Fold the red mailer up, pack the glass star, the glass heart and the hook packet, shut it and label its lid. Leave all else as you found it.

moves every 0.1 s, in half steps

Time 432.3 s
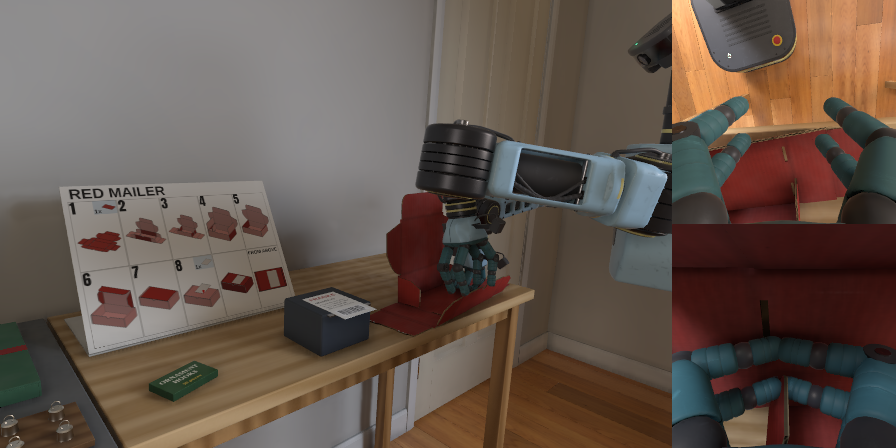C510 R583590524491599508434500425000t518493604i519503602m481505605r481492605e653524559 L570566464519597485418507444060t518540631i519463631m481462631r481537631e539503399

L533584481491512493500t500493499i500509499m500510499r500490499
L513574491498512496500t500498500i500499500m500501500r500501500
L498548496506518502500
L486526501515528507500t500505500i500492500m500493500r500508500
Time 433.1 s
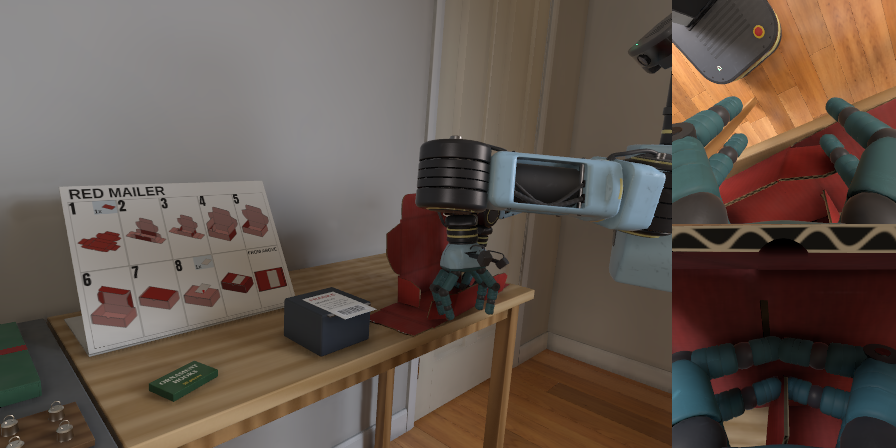C510 R583590524491599508434500425000t518493604i519503602m481505605r481492605e653524559 L566577466509599492402507482068t518542631i519458631m481458631r481542631e539508399

L472494548521580514500e500490520
L488496555517580513500t500499500i500501500m500501500r500499500
L508498555513580511500t500494500i500509500m500508500r500491500
L524498554509578509500t500488499i500518498m500518498r500481498
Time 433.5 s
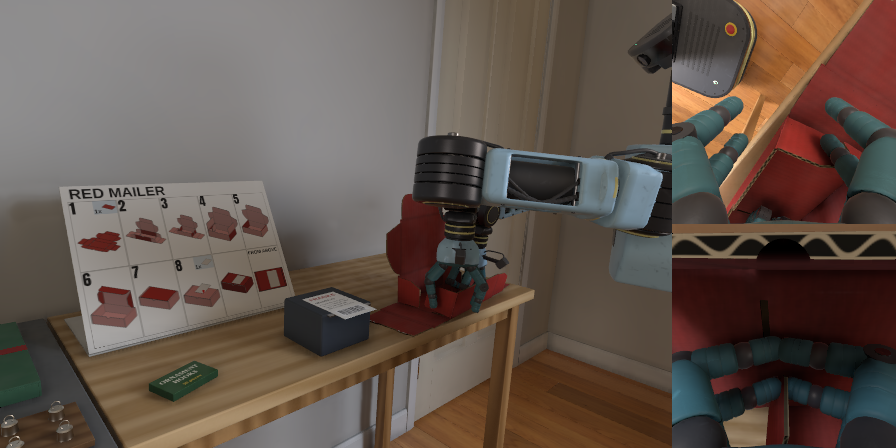C510 R583590524491599508434500425000t518493604i519503602m481505605r481492605e653524559 L564577474500600500404500527062t518540631i519461631m481461631r481540631e539507403

L532498548505576508500t500481497i500529495m500529495r500470495
L531500542504570506500t500481496i500529493m500529493r500470493
L522500530502556504500t500485497i500524493m500523493r500475493
L514500523502540502500t500493499i500511497m500513496r500488496
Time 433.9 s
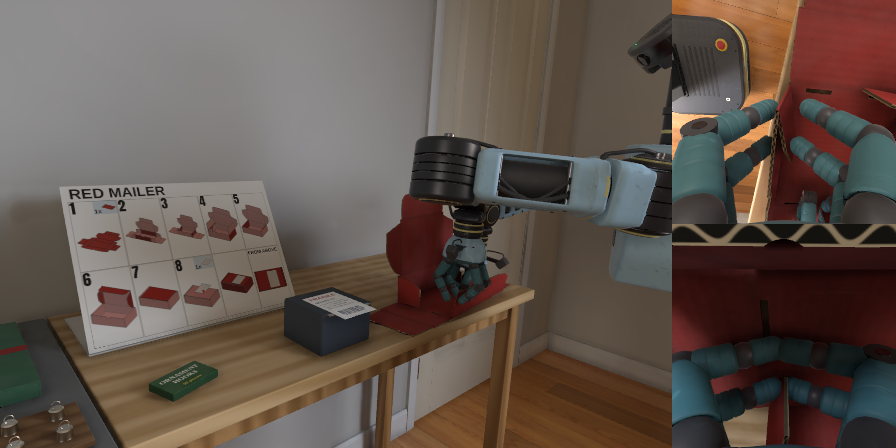C510 R583590524491599508434500425000t518493604i519503602m481505605r481492605e653524559 L568577480497600502419497558016t518520628i519488626m481485627r481513626e539507411

L507498513500522500500m500508497r500494498
Lt500498499i500505498m500507497r500494497
Lt500488496i500516492m500517492r500482492
Lt500482494i500521490m500521490r500477490
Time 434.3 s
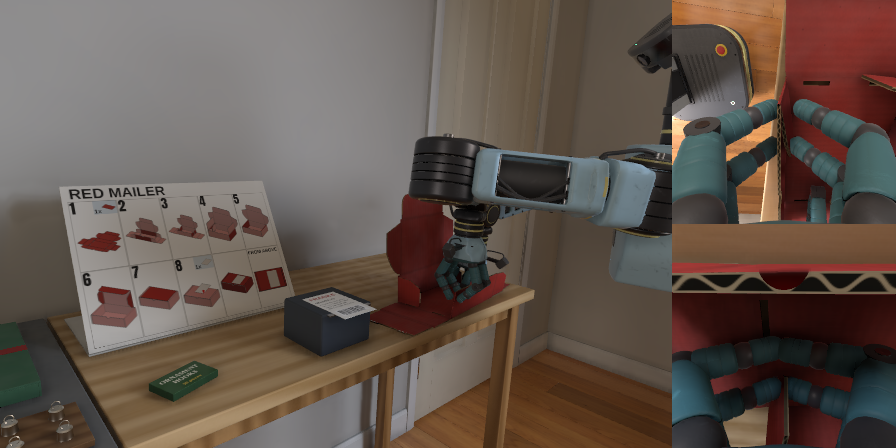C510 R583590524491599508434500425000t518493604i519503602m481505605r481492605e653524559 L569576482497600502425497566008t518515627i519490626m481490626r481512626e539507413

L500500504
Lt500492498r500476488
Li500519489m500519489r500476487
Li500520489m500520489
hold
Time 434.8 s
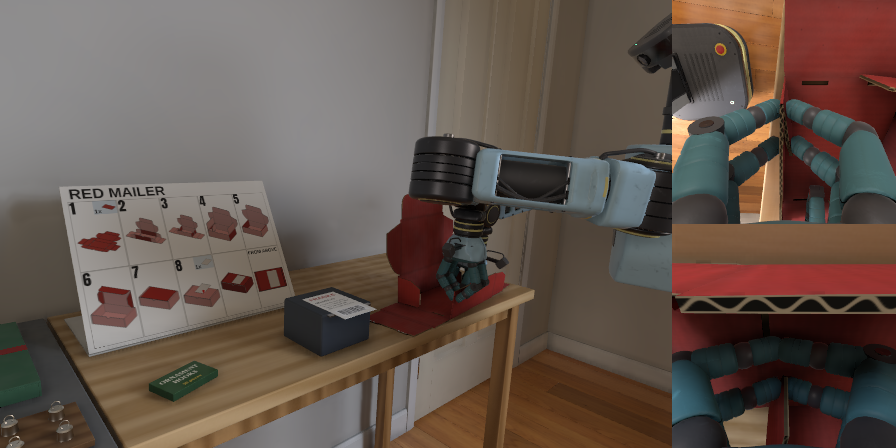C510 R583590524491599508434500425000t518493604i519503602m481505605r481492605e653524559 L569576482497600502425497566000t518508626i519492626m481492626r481512628e539507413

L502500502500498500500t500495498i500515492m500515492r500481491
L496500496500482500500t500498499i500505497m500505497r500493497e500492494
L487496487502460500500t500501500i500499500m500499500r500501500
L473486466500432498500t500502500i500497500m500497500r500503500
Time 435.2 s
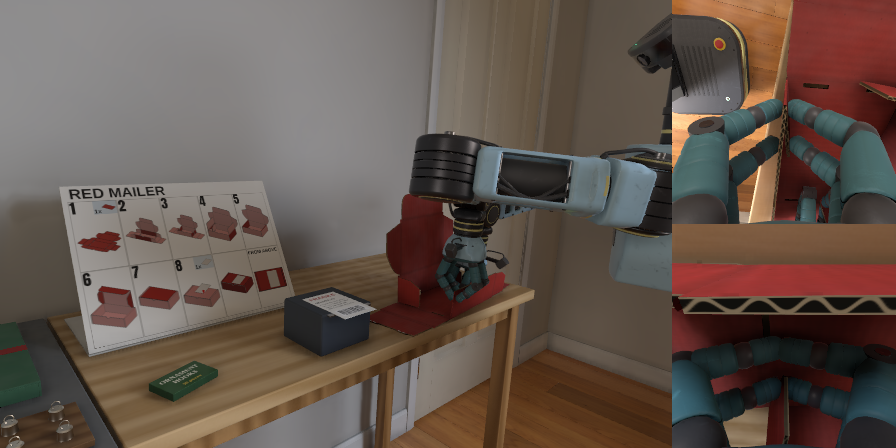C510 R583590524491599508434500425000t518493604i519503602m481505605r481492605e653524559 L569576482497600503420496560001t518509627i519492626m481490627r481512628e539506412

L462468449500410496500t500504500i500495501m500497500r500505501
L455442460498394494500t500519503i500480504m500483502r500518503
L455424488498390494500t500513503i500488503m500489502r500513502e503468468
L457434515498394494500t500521503i500478503m500475501r500521502
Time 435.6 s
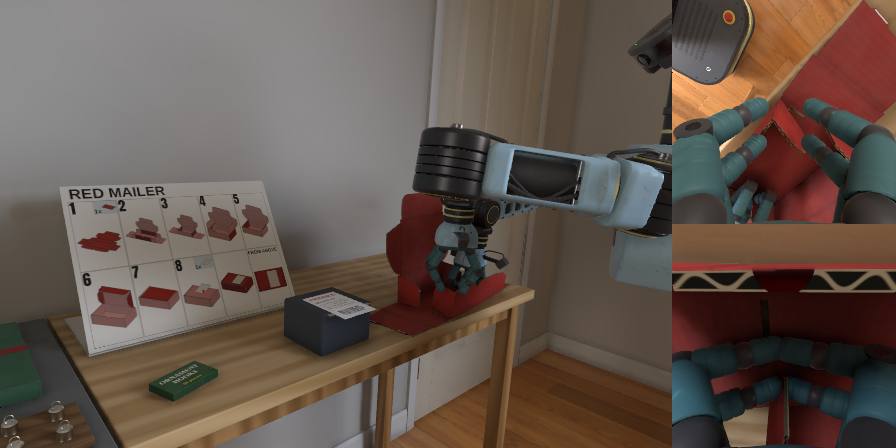C510 R583590524491599508434500425000t518493604i519503602m481505605r481492605e653524559 L561567476499600501400499503030t518524629i519478629m481475630r481526630e539504403

R500518500 L463458533498400496500t500507501i500491501m500489501r500507501
L465482541498406498500t500513501i500485501m500487501r500511501
L467494543498408500500t500506501i500492501m500497501r500504501
L467496543500410500500t500506501i500493501m500498501r500505501e503492536
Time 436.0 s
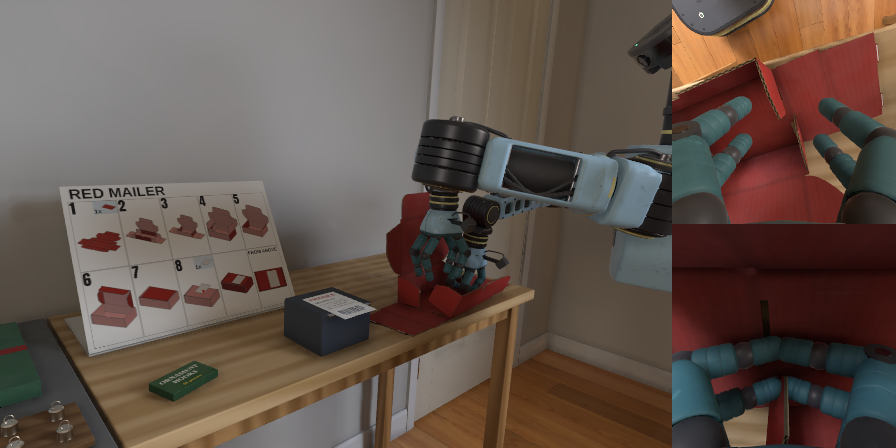C510 R583590524491599508434500425000t518493604i519503602m481505605r481492605e653524559 L556563482500600499413500451056t518536631i519465631m481462631r481536631e539502407

L467498541500414500500r500503500e505488534
L476498528502438502500i500498500e504490524
Le501500510
hold
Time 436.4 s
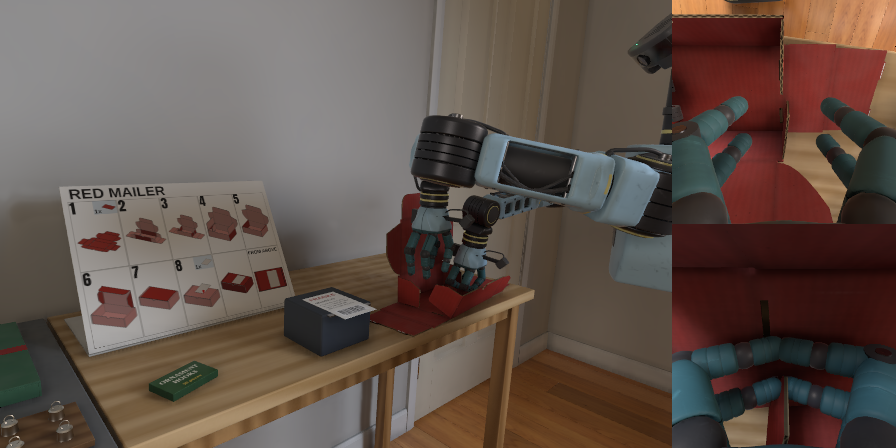C510 R583590524491599508434500425000t518493604i519503602m481505605r481492605e653524559 L552563486500600500433500426059t518538631i519463631m481462631r481538631e540500412

hold
L500500500500500500500
hold
L500504500
L500512500
L500530500t500495500i500505500m500505500r500490500
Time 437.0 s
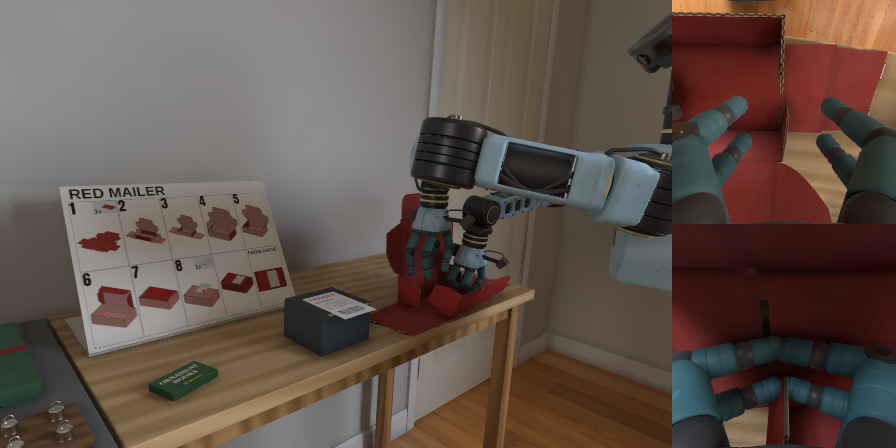C510 R583590524491599508434500425000t518493604i519503602m481505605r481492605e653524559 L552563486500600500434500425059t518538631i519462631m481462631r481538631e540501412

L500554500
L500570502t500488500i500512500m500512500r500488500
L502574502500500498500t500488500i500512500m500512500r500488500e499524512
L502560502t500488500i500512500m500512500r500488500e499522508
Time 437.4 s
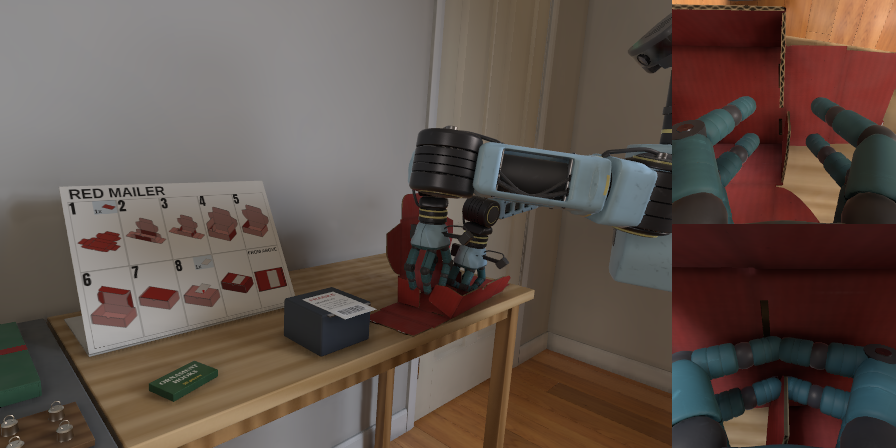C510 R583590524491599508434500425000t518493604i519503602m481505605r481492605e653524559 L552573487500600500434500425040t518527631i519471631m481471632r481527631e539505413

L500540502t500487500i500512500m500513500r500487500e501510510
Lt500487500i500513500m500513500r500488500e500506506
L500508502t500494500i500511500m500508500r500494500
L500502502t500495500i500506500m500506500r500495500
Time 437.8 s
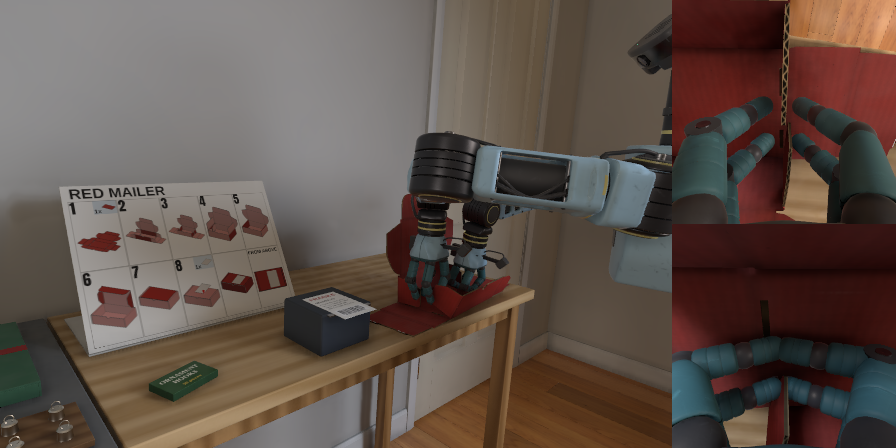C510 R583590524491599508434500425000t518493604i519503602m481505605r481492605e653524559 L552578487501600500434500425012t518513631i519485631m481485632r481514631e539506414

Lt500494500i500506500m500506500r500494500
Li500506500m500506500
Lt500494500i500506500m500506500r500494500
Lt500495499i500506499m500506499r500494499
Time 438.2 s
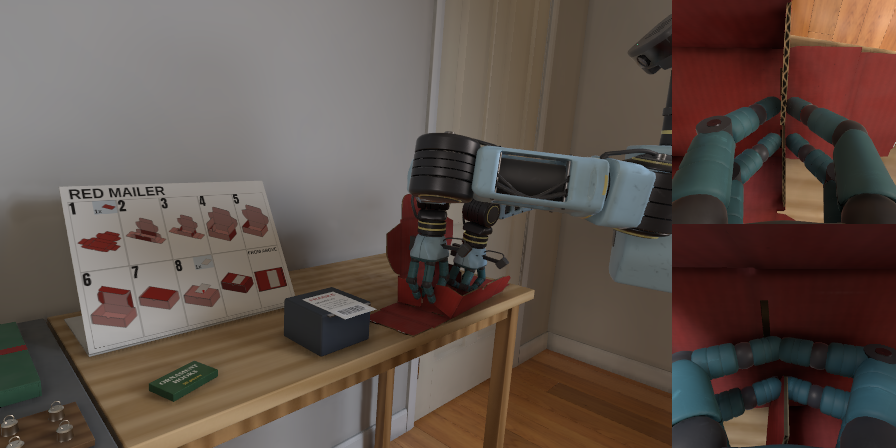C510 R583590524491599508434500425000t518493604i519503602m481505605r481492605e653524559 L552578487501600500434500425001t518508632i519491632m481491632r481509632e539506414

Li500504498m500505498r500495498
Lt500493496i500510495m500510495r500490495
Lt500490494i500516491m500516491r500484491
Lt500490494i500517491
Li500516492
hold
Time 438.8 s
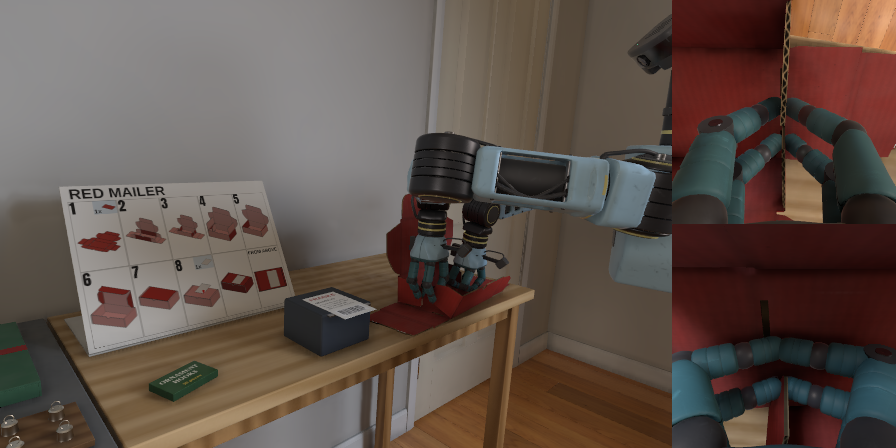C510 R583590524491599508434500425000t518493604i519503602m481505605r481492605e653524559 L552578487501600500434500425000t518506630i519493631m481493631r481507631e539506414

hold
hold
hold
L498498500
hold
hold
L500498502
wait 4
L496508502502500504500t500492497i500513494m500512494r500488494
L494518504507500507500t500494498i500511495m500510495r500490495
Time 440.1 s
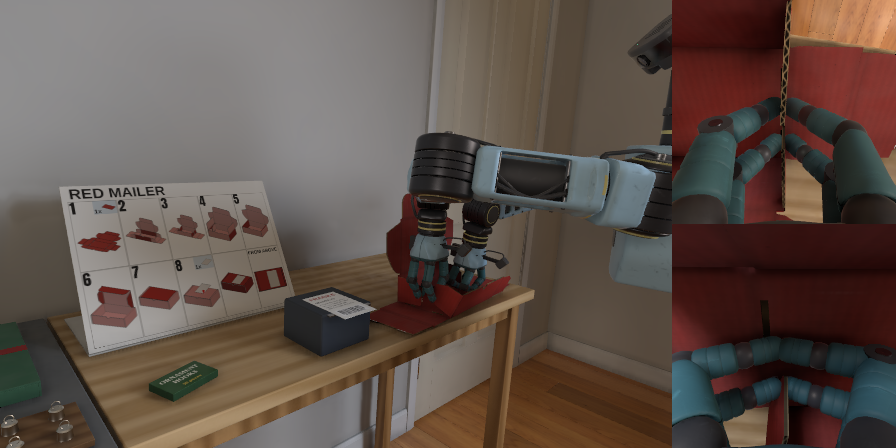C510 R583590524491599508434500425000t518493604i519503602m481505605r481492605e653524559 L552578487500600500434500425000t518506630i519493631m481493631r481507631e539506414

L494524504509500509500i500509496m500509496r500491496
L494528504509500509500t500495498i500508496m500508496r500492496
L494532502507500507500m500507497r500493497
L496534500504500506500t501496498i500507497
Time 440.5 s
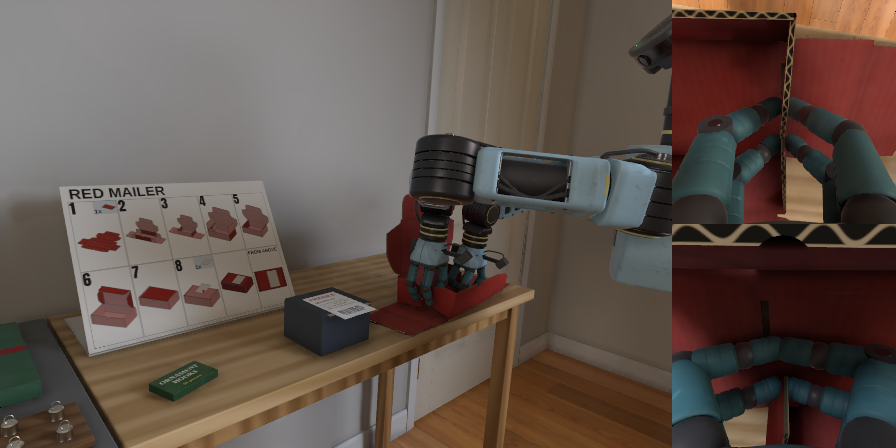C510 R583590524491599507434500425000t518494604i519503602m481505605r481491605e653524559 L551581488495600505434500425000t518507631i519492631m481492630r481507630e539507413

L498532500m500506497r500494497
L500530498m500506498r500494498
L502524498t500496499
Li500506498
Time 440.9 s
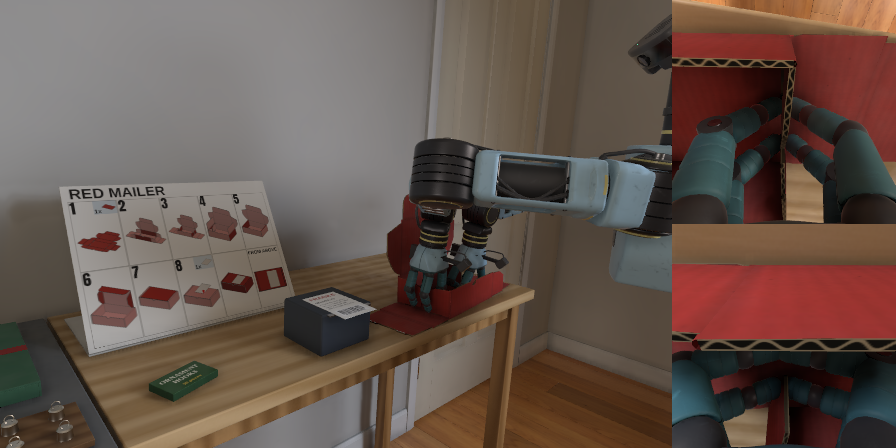C510 R583590524491599507434500425000t518494604i519503602m481505605r481492605e653524559 L551584488493600506434500425000t518507630i519492630m481492630r481507630e539508413

hold
hold
R489490489496500506500t500503499i500496499m500493494r500508494
R476464480493500515500t500495502i500505503m500502499r500500499
R462448479488498525500t500487504i500516506m500513503r500489503
